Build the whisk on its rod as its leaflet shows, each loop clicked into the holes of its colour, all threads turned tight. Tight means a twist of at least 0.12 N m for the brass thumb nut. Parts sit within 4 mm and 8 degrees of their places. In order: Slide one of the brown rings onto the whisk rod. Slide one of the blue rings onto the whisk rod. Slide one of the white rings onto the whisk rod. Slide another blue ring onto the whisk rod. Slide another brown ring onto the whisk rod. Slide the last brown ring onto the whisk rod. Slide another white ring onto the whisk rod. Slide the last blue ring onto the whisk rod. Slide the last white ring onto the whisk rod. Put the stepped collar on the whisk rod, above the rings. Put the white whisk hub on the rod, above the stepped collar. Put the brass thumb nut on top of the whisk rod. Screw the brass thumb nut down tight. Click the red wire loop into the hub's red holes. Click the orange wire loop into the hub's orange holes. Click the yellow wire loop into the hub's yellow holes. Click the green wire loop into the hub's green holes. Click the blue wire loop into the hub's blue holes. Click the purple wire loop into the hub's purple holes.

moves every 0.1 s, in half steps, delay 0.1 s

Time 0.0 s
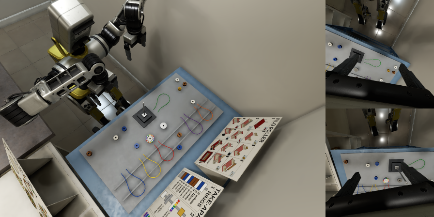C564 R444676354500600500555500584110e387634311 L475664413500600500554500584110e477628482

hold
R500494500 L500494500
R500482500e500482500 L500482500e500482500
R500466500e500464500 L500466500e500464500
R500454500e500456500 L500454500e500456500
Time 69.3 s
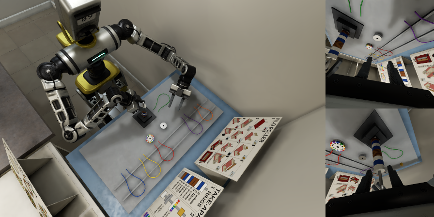C564 R486707356559579517473500596042e401701314 L527707353473571435592500461047e519701449

R439480478500498500500 L471556472508456500500
R439486466500492500500 L466570467510446500500e470542488
R475516450500476500500 L462574464511442498500e462548474
R519546436500460500500 L464570466511442498500
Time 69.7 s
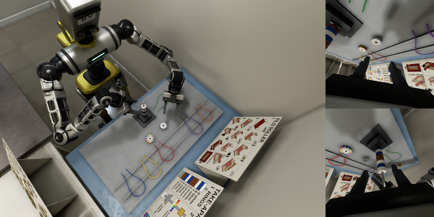C564 R475704350558579519468501595063e389700310 L520720346496576435600501496054e512710447

R540560430502456500500 L473556472508452500500
R544562431500456500500 L481540482504466499500
R544562433500454500500 L491520492502482498500
R544560433500456500500 L498506500
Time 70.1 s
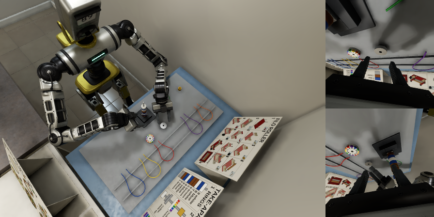C564 R483717335548579538438499579063e391701311 L514731341517579441596500527054e506715441

R541558435498458500500
R537554438498460500500 L500500500
R530544451498468500500
R523532466498478500500
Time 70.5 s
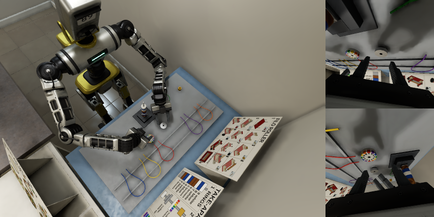C564 R491729321534579552417499556063e406696313 L514732341518579441596500528054e506715440

R512518482498488500500
hold
R500500498
R500500498498500500500
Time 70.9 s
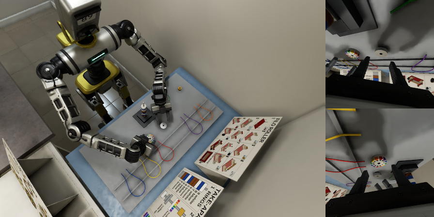C564 R493732317530579554413499549063e410695315 L514732341518579441596500528054e506715440

hold
L500502500
L501512496
L504526491
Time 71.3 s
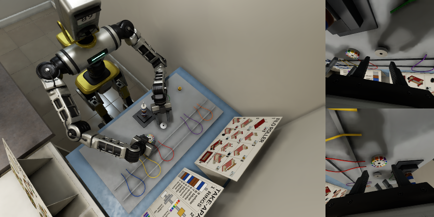C564 R494732317530579554413500549063e410695314 L514732341518579441596500528054e506716440

L507534487
L507536485
L504528491
L501518496
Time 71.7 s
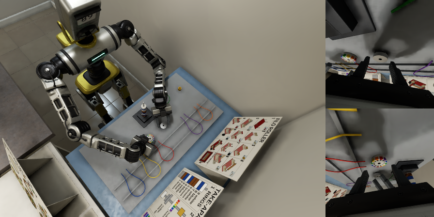C564 R494732317530579554413500549063e410695314 L515739338517579441596500528054e504717440

L500508498
L500504500
hold
L500500500500500500460
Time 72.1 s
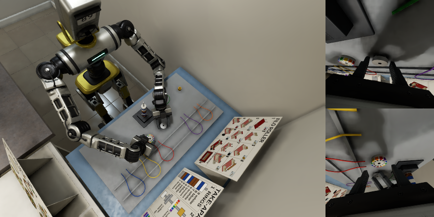C564 R494732317530579554413500549063e410695314 L515741338518579441596500528054e504717440

L500500500500500500460
L500500500500500500462
hold
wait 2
L500474502
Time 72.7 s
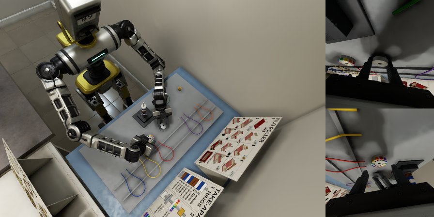C564 R494732317530579554413500549063e410695314 L515741338518579441596500528038e504717440

L497444504500502500500
L489418514500510500500
L481402527500518500500
L472396539500526500500
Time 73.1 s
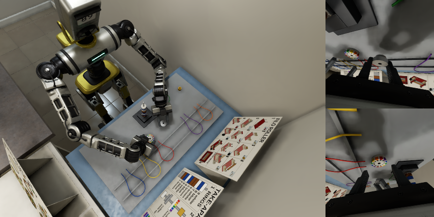C564 R494732317530579554413500549063e410695314 L513727340515579440597500523038e508713439

L463400546500532502500
L460400549502534502500
L459400551502534500500
L456402548500534500500
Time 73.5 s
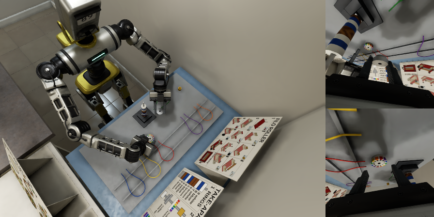C564 R494732317530579554413500549063e410695314 L506705351500579438600500500038e515704441

L451408541500532500500e530446492
L437434518500526500500e524448480
L426464494502518500500e508468461
R500500500 L432490481
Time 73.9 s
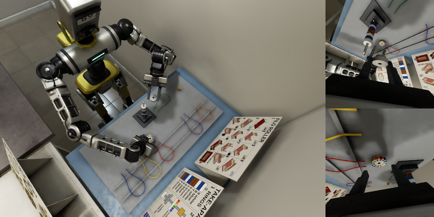C564 R494732317530579554413500549063e410695315 L493688357487579440598500479038e520695436

L449502478500504502500
L474504487
L493502495
hold
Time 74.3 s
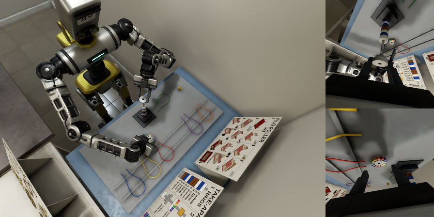C564 R494732317530579554413500549063e410694315 L484688353485579440597500476038e518695431

L500500500
L500502500
L502512502
R500502502 L502524502
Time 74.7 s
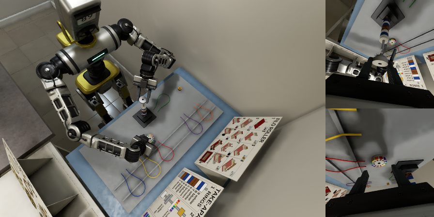C564 R494732317530579554413500549063e410695315 L484689353485579440597501476038e518696432

R505514507 L502530502
R508528514 L500532500
R509534518 L500540500
R509534516 L500544500
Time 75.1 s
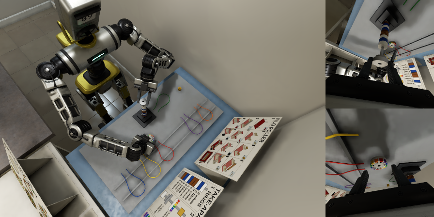C564 R495737320530579554413500549063e411697316 L484697354485579440597500476038e517700436

R508526512 L500538502
R503516505 L500526502
R500508500 L500512500
hold
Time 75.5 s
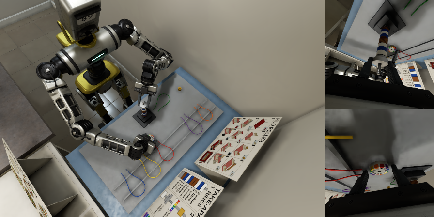C564 R496742321530579554413500549063e412698318 L484703354485579440597501476038e515704439

L500500500
R500500500500500500460 L500500500500500500516
R500500500500500500460
R500500500500500500460
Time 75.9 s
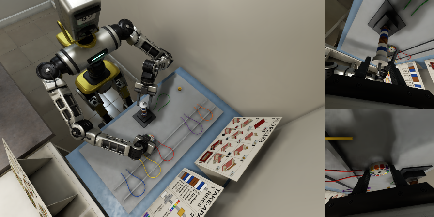C564 R496742321530579554413500549048e412698318 L484703354485579440597500476054e515704439

R500500500500500500490
R500500500500500500490
R500500500500500500490
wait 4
R500478500 L506492524
R497454504500504500500 L513484547500498500483
R491428513500516500500 L524480566500494498500
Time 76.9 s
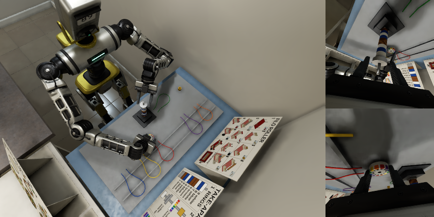C564 R496737321530579553413500550048e411697316 L486701359485579440597500477038e517703443

R486416522500530500500 L537484572498486498500
R478418528500544500500 L561504553496468497500
R475426536502552500500 L584528527494448497500
R472430539502556498500 L595540516495440495500
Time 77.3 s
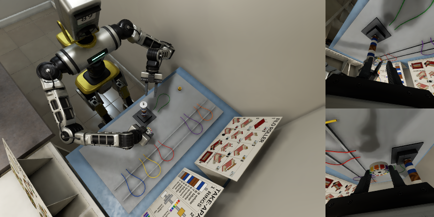C564 R491719327545579540433501574048e398699312 L499702370502577437600498501037e518702459

R470430539502556498500 L595540516495438495500
R468432539502556500500 L590540522493438495500
R468432539502556502500 L584540529493438495500
R468430537502558500500 L576540537495436495500
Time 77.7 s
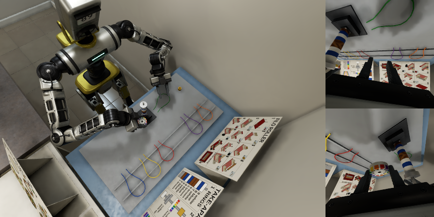C564 R484704336559579517471500596048e393698309 L519711375534574441589496546037e514706469

R468432537500558500500 L567540544495436493500
R472436541500556500500e555458499 L557540552493438493500
R483440548502554500500e570434497 L549540563493438495500
R510460553502542500500e577424503 L541540571495438495500
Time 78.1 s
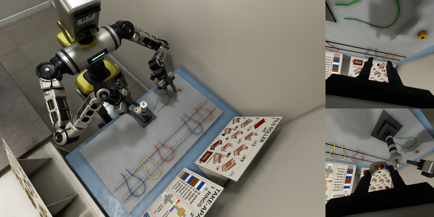C564 R478689345561579491514500599048e403688308 L532719387561569461557496582037e509710473

R534484554500526502500e571430510 L534540576495438495500
R543500543502512502500e554450515 L530540577495438495500
R535506529e534478515 L526536576495442495500
R519506516e517494509 L519528561495452495500
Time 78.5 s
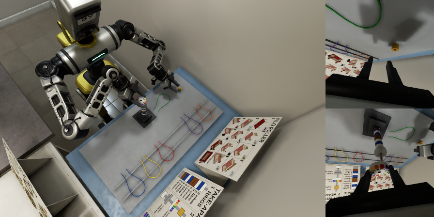C564 R486688354559579484526500596048e416677311 L539728404575566490514499599037e503714477

L512520543496466497500
L506512522500484498500
hold
L500500500500500500500
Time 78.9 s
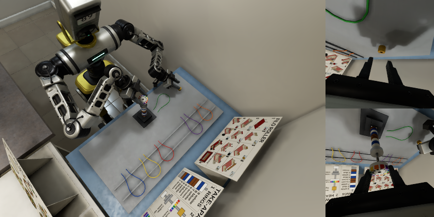C564 R487688355559579484526500597048e417677312 L541731409577564502498500600037e501716478

hold
R500502500
R498512500
R498522500 L500502500
R500524500 L506514499
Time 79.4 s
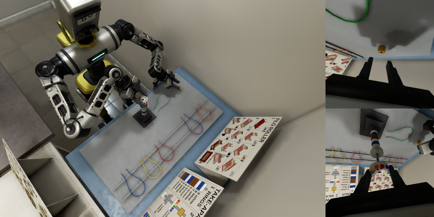C564 R487690355559579484526500597048e416678311 L541731409577564501498500600037e501716478

R500524500 L514528501
R500526500 L520534502
R500528500 L518532501
R500524500 L512526502
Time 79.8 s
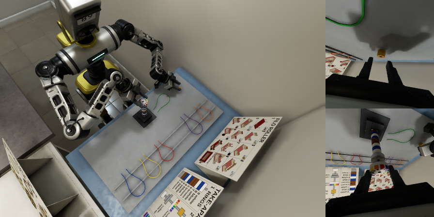C564 R487695355559579484526500597048e414682311 L544737409577564502498500600037e500716480

R500518500 L504518501
hold
hold
R500500500 L500500500
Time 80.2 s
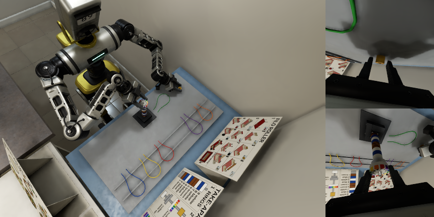C564 R487699355559579484526500597048e413683311 L545740410577564501498500600037e499716480

R500502500500500500516 L500500500500500502463
hold
hold
hold
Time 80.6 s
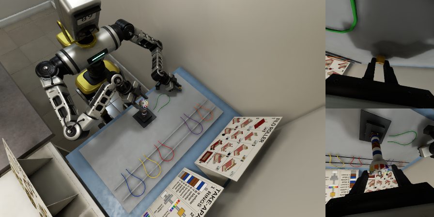C564 R487699355559579484526500597064e413683311 L545740410576565501498500600022e499716480

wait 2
R476490506 L500476498
R451482511 L499448494500504500500
R439476500498504498500e474470477 L494422476500516500500
R443478479498506498500e457462469 L490406457500530498500
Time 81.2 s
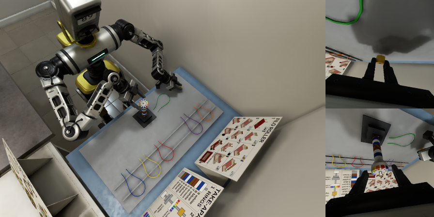C564 R480696356559579484526500597064e410680309 L545732408576565499501500600022e502715478

R479494439499510496500e442488472 L486404438500542500500
R521512404497514493500e436504475 L482408427500552500500
R538530391497516493500e438514482 L481410421498556500500
R535544395497514493500e446534494 L476412422498558500500
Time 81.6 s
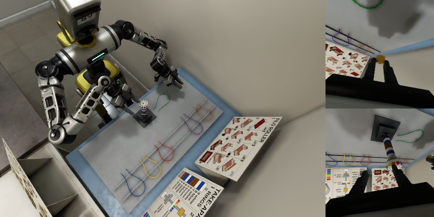C564 R478696341561576477535500594064e397680303 L541711394572565473535500594022e511709471

R531564404497512493500e455548503 L467416426500560500500
R529578414497512493500e460542505 L458424431500560500500
R526582421497512495500 L449436439498562500500
R522580427497510495500 L437448449498562500500
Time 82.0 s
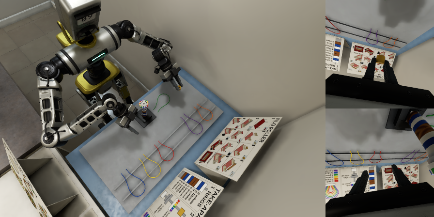C564 R485711320561573470544500590064e388689304 L533693378552564444573500568022e517703463

R519566443497508495500 L426462461500562500500
R514548460499506496500 L416474469500562500500
R508524481 L409484478498562502500
R501506494 L401492483500562502500
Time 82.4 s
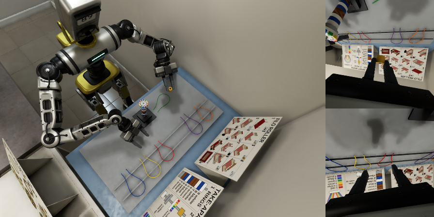C564 R488724309562571466549500587064e386693306 L516686370521564426596500527022e518701461

L398498478500560500500
R500500500 L402502471500556500500
L415508457500540502500
L433512446500524502500
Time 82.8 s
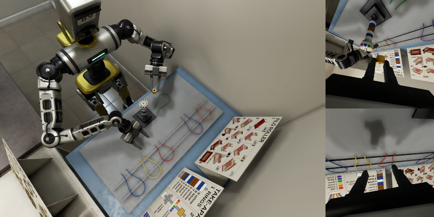C564 R488724309562571466549500587064e386693306 L494685365488564424599500484022e518702451

L453512448500512500500
L472510458
L487506475
hold
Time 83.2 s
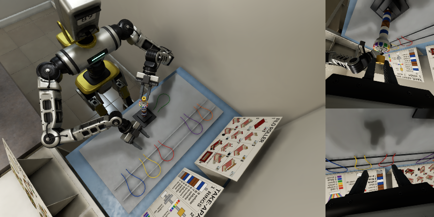C564 R488724309562571466549500587064e386693306 L485688354481564426597500476022e516703442

hold
hold
hold
L500508500
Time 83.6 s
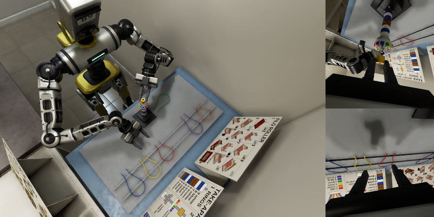C564 R488724309562571466549500587064e386693306 L484688354482564425597500476022e516703442

L500516500
L500516500
L500510500
L500508500
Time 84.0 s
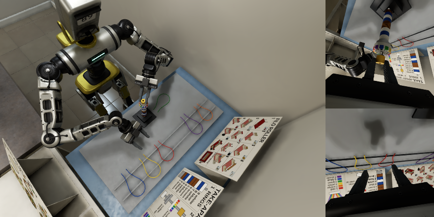C564 R488724309562571466549500587064e386693306 L484691354482564425597500476022e515705443

L500508500
hold
hold
L500502498500500500519
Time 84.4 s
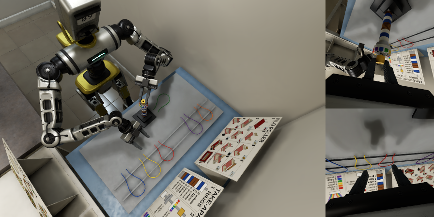C564 R488724309562571466549500587064e386693306 L484692354482564425597500476022e515706444

hold
hold
L500500500
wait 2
R502482513497488506472 L506492524e501502516
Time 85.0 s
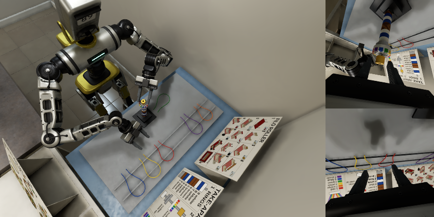C564 R488724309562571466549500587064e386693306 L485692354482564425597500476041e515706444

R501464529493472513500 L513486549500500498540
R500446543492460521500 L523480570498498498540
R500436551489450524500 L537480570500496498540
R499430555489444526500 L568492529506488501524
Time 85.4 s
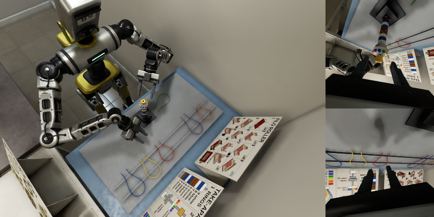C564 R488715316560576476526509596036e390684303 L489688365483563425597499477083e517704456

R499432557488444528500 L597504482509482504500
R498440555488444528500 L612512459511480504500
R498446555491444527500 L613514455513478505500
R498448555491444527500 L612514457513476505500
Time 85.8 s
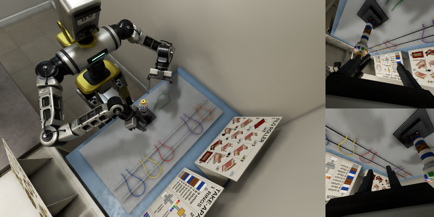C564 R488701328549587493480519596036e399673303 L510690362491569428599503490098e520700454

R496454552488444528500 L612516457512476502500
R494460552489444526500e553448519 L613524463512474502500
R494466552489444526500 L614534469513470505500
R494472550489444526500 L612542479514468503500
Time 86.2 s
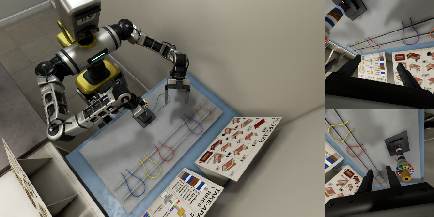C564 R487691340531595503438518577036e411662307 L535694353502575434599506510098e522695445

R494476550489444526500 L610552489512466500500
R494480550489446526500e546446535 L606562500510464500500
R495482546489448526500e537428538 L602570510510462500500
R495484536490458520500e530436536 L597576517510462500500
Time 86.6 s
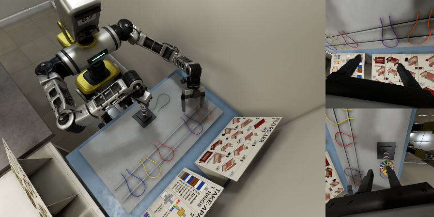C564 R485685351509600503410507542036e422650315 L559706352516581444593506535098e522693441

R497490526493470513500e519456528 L589582523510460500500
R498496512497484506500 L586582527510460500500
R500498502500496502500 L580578528511464498500
L563562522509472498500
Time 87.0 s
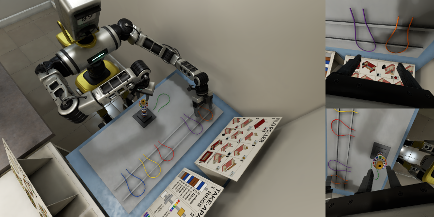C564 R485684356500600500403500524036e425645319 L578724357529585457579503561098e520693436

R500500500 L544544515504480499500
L521522508502488498500
L506506503
hold
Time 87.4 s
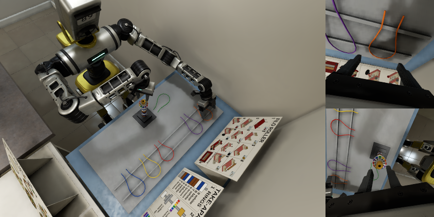C564 R485684356500600500403500524036e425645319 L586732360535587464571501571098e520693434

hold
R500516500
R500532500
R500536500
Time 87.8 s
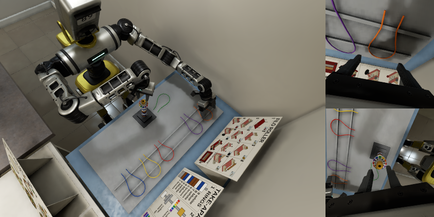C564 R485686356500600500403500524036e425647318 L586732360535587464571500571098e520693434

R502532500
R500528500
R500524500
R500514500
